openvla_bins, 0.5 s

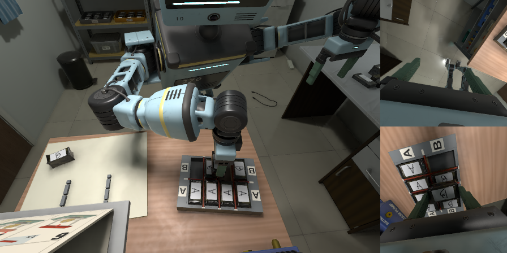R 88 102 564, 0 65 76, 5 -76 65, 72. L 433 -158 593, 0 65 76, -96 22 -19, 110. Base. Camera 595, 0 -65 -76

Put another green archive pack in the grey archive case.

146 130 137 127 131 130 161 128 128 128 128 128 128 255 128 128 128
